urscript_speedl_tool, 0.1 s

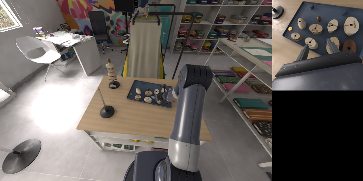R 186 679 596, -28 71 65, 92 1 39, 64. Base. Head 6 45. Camera 1534, 0 71 70, 100 0 0

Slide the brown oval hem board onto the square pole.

speedl(in_tool([-0.039, 0.209, 0.015, -0.51, -0.03, 0.50]), a=5)
rq_move(108)
set_base([0.000, 0.000, 0.00])
set_head([0.00, 0.00])
